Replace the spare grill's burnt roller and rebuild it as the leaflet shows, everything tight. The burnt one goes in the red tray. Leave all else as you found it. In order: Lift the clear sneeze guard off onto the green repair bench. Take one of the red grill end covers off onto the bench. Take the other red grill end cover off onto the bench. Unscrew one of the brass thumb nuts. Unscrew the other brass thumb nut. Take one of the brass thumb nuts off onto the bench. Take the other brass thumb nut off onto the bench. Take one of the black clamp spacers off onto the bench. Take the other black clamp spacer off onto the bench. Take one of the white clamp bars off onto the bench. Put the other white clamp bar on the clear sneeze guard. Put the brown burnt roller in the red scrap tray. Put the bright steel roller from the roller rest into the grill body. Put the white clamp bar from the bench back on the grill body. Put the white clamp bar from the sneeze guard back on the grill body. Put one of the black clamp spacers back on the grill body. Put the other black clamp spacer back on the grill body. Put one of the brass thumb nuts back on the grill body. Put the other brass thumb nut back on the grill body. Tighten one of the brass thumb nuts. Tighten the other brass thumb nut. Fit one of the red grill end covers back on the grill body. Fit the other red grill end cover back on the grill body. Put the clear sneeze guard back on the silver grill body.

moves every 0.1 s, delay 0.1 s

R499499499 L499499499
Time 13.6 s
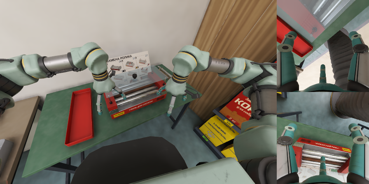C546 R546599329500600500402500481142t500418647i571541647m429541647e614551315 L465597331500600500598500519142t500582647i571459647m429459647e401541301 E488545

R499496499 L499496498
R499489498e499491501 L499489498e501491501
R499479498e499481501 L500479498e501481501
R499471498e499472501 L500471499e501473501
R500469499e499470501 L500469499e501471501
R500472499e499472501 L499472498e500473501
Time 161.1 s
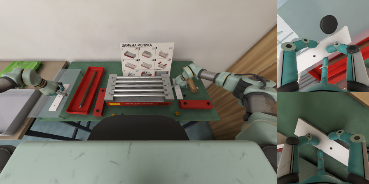C558 R588665371500598520498520402036t500482629i529507634m471508634e616577301 L363646342501599517503483598037t500518630i529492635m471492635e362559266 E500557

R501482497e498487506 L502458498
R501475497 L504443498
R501466499 L515437501
R501457499 L531442505499500500500
R501449500 L550458509
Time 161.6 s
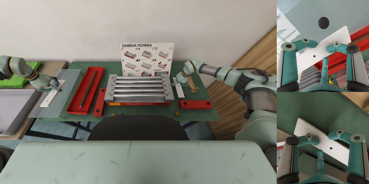C558 R588658370500599514498514401036t500482629i529507634m471507634e616572304 L365629342501599514503486599037t500519631i529492635m471492635e361554264 E500557

R500444500 L564476512
R500443499 L572489513
R498442497 L575496513500499500500
R492444494 L576497513
R483447491 L576498513
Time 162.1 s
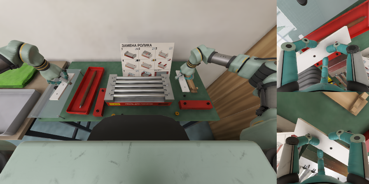C558 R587636370500599514498514401036t500482629i529507634m471507634e620559302 L389619347501599513503487599037t500519631i529492635m471492635e364552272 E500557

R471457487 L575498513e526499549
R461469483 L575498513
R453482479499499500500 L575498513
R449490478 L575498513500499500500
R450497478 L576498513
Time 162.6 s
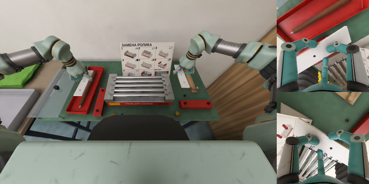C558 R575619365500599514498514401036t500482629i529507634m471507634e620550303 L421618352501599513502487599037t500519631i529492635m471492635e374551291 E500557

R454502479 L575499513
R465510483 L566505511
R477518489 L553514509
R489521494 L533521505
R495519496 L517523501
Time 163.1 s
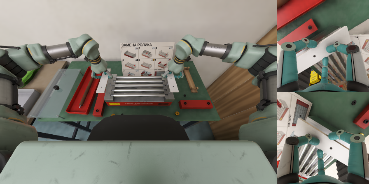C558 R557621358500599514498514401036t500482629i529507634m471507634e613552308 L450620358500599513501487599037t500519631i529492635m471492635e392554309 E500557

R499512498 L505518499
R499506498
hold
L500499499
hold
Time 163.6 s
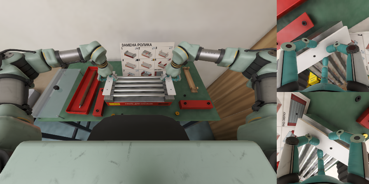C558 R556627358500599513498513401036t500482629i529507634m471507634e613556309 L454627358501599513501487599037t500519631i529492635m471492635e395558311 E500557

hold
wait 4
R499497499 L499498498
hold
hold
hold
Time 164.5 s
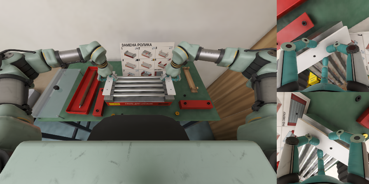C558 R556627358500599513499513401036t500482629i529507634m471507634e612556309 L454627358501599514501486599037t500519631i529492635m471492635e395558311 E500557

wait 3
R500499499501500500500
R500501499503499500500 L500500499503500500500
R500503499506498500500 L500503500506500500500
R500504498506498500500 L500505500507500500500
R501505498e499503500 L500505499
R500505499 L500505498
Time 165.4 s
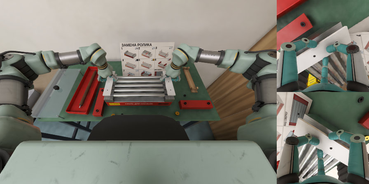C558 R556628358500598518500518402036t500482629i529507634m471507634e613557308 L454628359501598519501481598037t500519631i529492635m471492635e394559311 E500557

R500505499 L500506499
R500506499 L500507499
R500506498 L500506499
R500506499 L500505499
R500506499 L500505498
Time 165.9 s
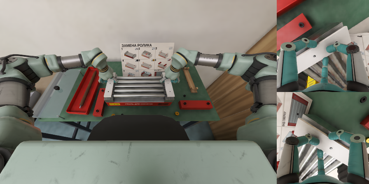C558 R556632358500598520501520402036t500482629i529507634m471507634e613559308 L454632359501598520501480598037t500519631i529492635m471492635e394562310 E500557

R500505499 L500506498
R500505499 L500506499
R500505498 L500506499
R500506498 L500505499
R500504498 L500504499
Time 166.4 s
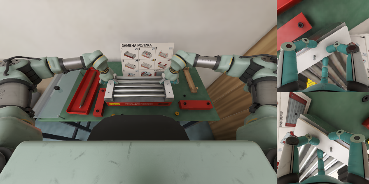C558 R556635358500598520501520402036t500482629i529507634m471507634e613561308 L454635359501598520501480598037t500519631i529492635m471492635e395564310 E500557

R500502499
hold
hold
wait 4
R500498500i480494491m520493490 L500498499501500500500i481507491m520507491
R500498501501500500500t500497502i484496494m516496494 L500497500t500502500i485505494m515505494
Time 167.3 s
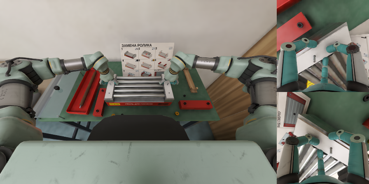C558 R556637358500598520501520402036t500482629i529507634m471507634e613561308 L454637359501598520501480598037t500519631i529492635m471492635e395565310 E500557

R500497501502500500500t500490506i494502500m506501500 L500496501502500500500t500510503i495499499m505499499
R500496503503500500500t500485507i503507503m497507503 L500495503502500500500t500516506i503494502m497493502
R500496503503500500500t500487506i505508504m495507504 L500495503502500500500t500514505i505492503m495492503
Ri505508503m496507503 L500497502502500500500i504493503m496493503
R500498500502500500500i503508503m497508503 L500497500t500503501i500492502m499491502
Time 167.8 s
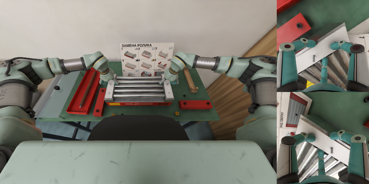C558 R556636359500598522500522402050t500468636i531511636m469512636e613561308 L454636360501597522501478597051t500533636i532488637m468488637e395564310 E500557

Rt500497500i502508502m498508502 L500498500502500500500i500495501m500494501
R500500499501500500500t500498499i501508501m499508501 Li499494500m501494500
R500501499501500500500t500499500i500508501m500507501 Li500496500
Rm500506501 L500499499t500501501
Rt500499502m500504501
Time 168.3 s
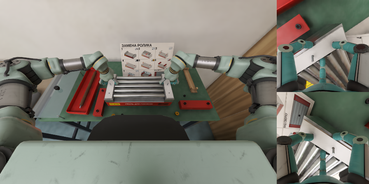C558 R556635360500597524500524403058t500465636i532519638m468520638e613561308 L454635361501597525501475597057t500535637i532481638m468480638e394564310 E500557

R501502497
Ri500502501m500502501 Li500500501m500499500
Rm500501501 Lt500501500
Ri500501501 Li500501500m500500501
R500495497m500500501 L500491499i500501500m500501500
R500482497i500501500 L500476499i500501500
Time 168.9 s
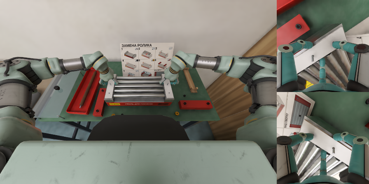C558 R556635360500597525501525403059t500464638i532521638m468521638e614561308 L454635361501597524501476597058t500537638i531480638m468480638e394564310 E500557

R504467497t500506495i493494494m507494494 L503461493500498499500t500493496i493505495m508505495
R510453495499500500500t500511495i490491494m510492494 L507451482498493498500t500488495i490507495m511507495
R524455490496500500500t500510495i491492495 L513458464496486497500i490507495
R542469485493500500500t500506498i493495498m507495498 L520473446493478496500m506504498
R556485481490501500500m504497499 L525488434491473495500t500498499
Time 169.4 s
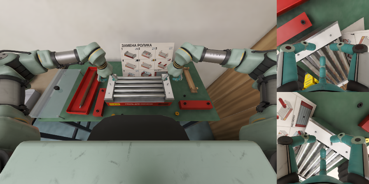C558 R559622359500597523501523403039t500473633i524514633m476514634e617553305 L456621355501597523494477597038t500527633i523486633m477486634e393557310 E500557

R565495479488501500500t500502500 L529496428490470495500t500498500i498501500
R567502478488501500500t500500501i500499500 L529499426489469496500t500507502i498501499m502502498
R566508478489501500500t500500499i495497497m506497497 L529501425489469497500t500498500i499500500m501501500
R558521480490500500500t500502500i500500501m501500500 L527511428490470498500
R547537483492500499500i500500501 L524527434491473499500
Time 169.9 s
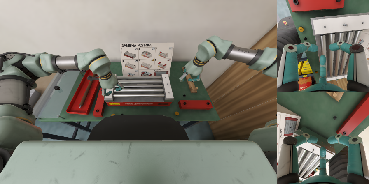C558 R584620350500600508499508400030t500475633i519511632m481511632e630550292 L466619327500600510454491588032t500528634i519489632m481489632e396561313 E500557

R532552488494500499500m497501501 L518545448493479499500
R518563493e497526502 L511561467495486499500
R507565496 L505570483
R501561498 L501572492
R499551498 L500563496
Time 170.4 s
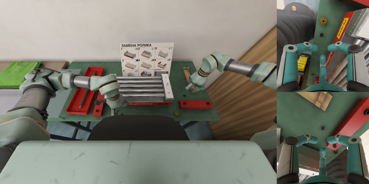C558 R598641346500600500499500400029t500477633i519511633m480511632e631558288 L473637307500600501430499572029t500523633i520488632m481489633e404580312 E500557

R499538499 L499548497500500500500
R499525499 L499531498
R499512499
hold
L499501499
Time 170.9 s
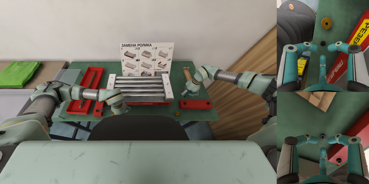C558 R598657346500600500499500400029t500477633i519511633m480511632e629567290 L474657306500600500430500572029t500523633i520488632m481489633e404592307 E500557

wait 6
R499498499
L499499500
hold
hold
L499499499
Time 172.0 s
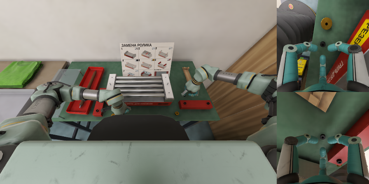C558 R598658346500600500499500400029t500477633i519511633m480511632e629567290 L474657306500600500430500572029t500523633i520488632m481489633e404592307 E500557

hold
R499499499 L499501499
R498506499 L499507498
R498513499500501500500 L498515498
R498518499 L498519499
R499518499 L499520499
R499515499500500500500 L499516499
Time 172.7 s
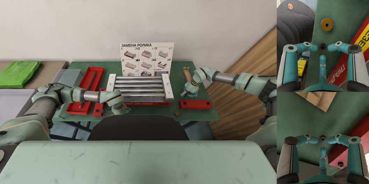C558 R598661346500600500499500400029t500477633i519511633m480511632e628569291 L474661306500600500430500572029t500523633i520488632m481489633e404594305 E500557

R499511498 L500512499
R499506499
R499502499
L499500499
Ri501501500
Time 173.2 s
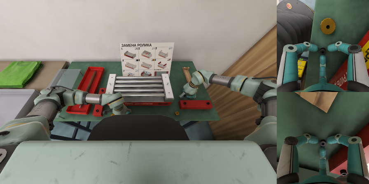C558 R598666346500600500499500400029t500478633i519511633m480511632e627572292 L474666306500600500430500572029t500523633i520488632m481489633e404597304 E500557

Rt500499500 Lm499499500
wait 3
Rt500505500i496498500m504498500 Lt500496500i496503500m504502500
hold
R499500499m504498500 Lt500496500
Rt500503500i496497500m504498500 Lt500497500i496502500m504502500
R499499499t500503500i496498500m504498500 Lt500497501i496502501m504502501
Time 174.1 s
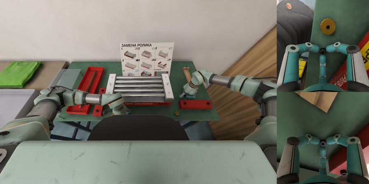C558 R598666346500600500499500400021t500482632i516510632m483509632e627572292 L474666306500600500430500572021t500518632i516491632m484490632e404597303 E500557

Ri496498500m504498500 Lt500497501m504502501
Rt500503500i496498500m504498500 Lt500496500i496502500m504503500
Rt500500499i499499499m501499499 Lt500500498i498501498m502501498
R499500499t500502498i496498497m504498497 Lt500498497i496503496m504503496
Rt500503497i495497496m505497496 Lt500497497i495503495m505503495
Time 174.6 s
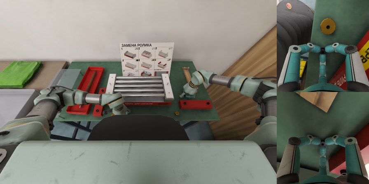C558 R598666346500600500499500400014t500484633i513507633m487508633e627572292 L474666306500600500430500572015t500516633i513492633m487492633e404597304 E500557

Rt500503498 Li495503497m505503497
Rt500504499 Lm504502498
Rt500503499 Li496502498
hold
hold
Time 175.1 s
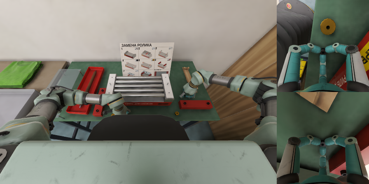C558 R598666346500600500499500400013t500485632i512507631m487507631e627572292 L474666306500600500430500572014t500516632i512493631m487493632e404597303 E500557

R500493499 L499492499
R500485499 L499484499
R500472499 L499469500
R499461499 L499456499
R499448499 L500442499
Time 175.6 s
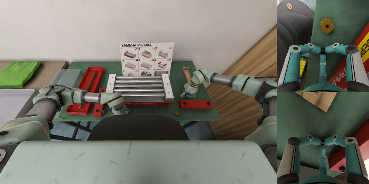C558 R598663345500600500499500400013t500485632i512507631m487507631e628570291 L473662306500600500430500572014t500516632i512493631m487493632e404595305 E500557

R499438499 L500433499
R499432499 L499428500
R497430499 L497427503500502500500
R489432500 L491432515500508500500
R477437502 L485440529499515500500
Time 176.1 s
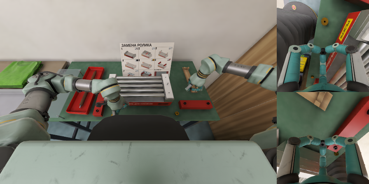C558 R598638346500600500499500400013t500485632i512507631m487507631e632558288 L473635307500600501430500572014t500516632i512493631m487493632e404579312 E500557

R461450504 L478457544499523500500
R446464506 L473474556499528500500
R437480507 L470488563500532500500i497503498
R432490508e464496540 L468495566500533499500
R431497508e461499540 L468497567501534499500
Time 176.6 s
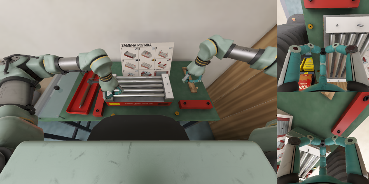C558 R582619348500600500498500400013t500485632i512507631m487507631e627549295 L465619325500600499456501590014t500516632i512493631m487493632e396561312 E500557

R435501507 L469500564501533500500
R449512505 L475511551501527500500
R466522503 L483522535501519500500
R483526501 L491527518
R493523499 L497525507
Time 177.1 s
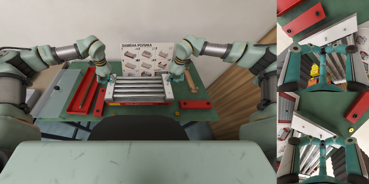C558 R558622351501600499499499400013t500485632i512507631m487507631e613551309 L455622349501600499497501600014t500516632i512493632m487493632e395557311 E500557

R498515498 L499516501
R500507498
hold
hold
L500499499
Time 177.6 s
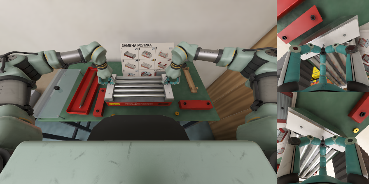C558 R556629351500600500499500400013t500485632i512507631m487507631e611556310 L453629352501600500500500600014t500516632i512493632m487493632e396560312 E500557

R500499499 L501499499500501500500
hold
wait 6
R501500498 L500500499
R501502498 L499502498m505501497
R501505498 L499505498501500501500
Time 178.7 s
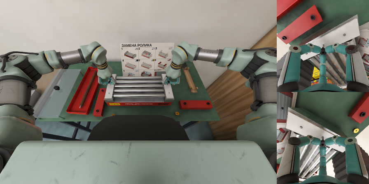C558 R556629351500600500499500400013t500485632i512507631m487507631e612556310 L454629352501600499501501600014t500516632i512493632m487493632e396560312 E500557

R500506498 L499506498
R500506499 L500506498
R499506499 L500506498
R500506499 L500506498
R500506499 L500506498
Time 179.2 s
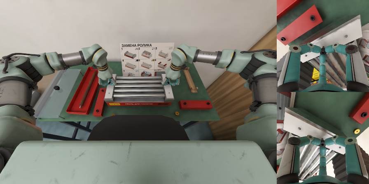C558 R556632351500600500499500400013t500485632i512507631m487507631e611557310 L453632351500600500501500600014t500516632i513493632m488492631e396562312 E500557

R500505499t500504498i496497498m504497498 L500506499
R500506499 L500506499
R500506499 L500506499
R500505499 L500504499
L500502499i496503497m504503498
